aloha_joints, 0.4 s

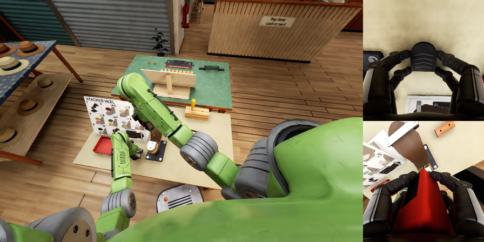R joints -33 -5 93 28 112 157 -69, 455 47 324, 1 0 -100, -82 -57 0, 20, tips 19 -18 146, 18 18 146, -18 18 145, -18 -18 145. L joints 3 -16 44 60 147 106 28, 448 215 14, 0 0 -100, 43 90 0, 44, tips 18 30 146, 18 -30 146, -18 -30 146, -18 30 146. Torso joints 823. Base. Camera 100 -19 856, 52 -16 -84, -28 -96 0
[0.050, -0.288, 0.773, 1.042, 2.562, 1.845, 0.493, 0.35, 0.018, 0.030, 0.146, 0.018, -0.030, 0.146, -0.018, -0.030, 0.146, -0.018, 0.030, 0.146, -0.583, -0.080, 1.625, 0.484, 1.955, 2.733, -1.207, 0.16, 0.019, -0.018, 0.146, 0.018, 0.018, 0.146, -0.018, 0.018, 0.145, -0.018, -0.018, 0.145, 0.823, 0.000, 0.000, 0.000]

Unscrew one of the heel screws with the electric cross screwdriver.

[0.047, -0.288, 0.772, 1.042, 2.560, 1.844, 0.495, 0.40, 0.018, 0.033, 0.147, 0.018, -0.034, 0.146, -0.018, -0.035, 0.146, -0.018, 0.033, 0.146, -0.661, -0.106, 1.656, 0.471, 1.964, 2.732, -1.270, 0.04, 0.018, 0.003, 0.136, 0.019, -0.015, 0.129, -0.017, -0.014, 0.129, -0.017, 0.013, 0.129, 0.823, 0.000, 0.000, 0.000]
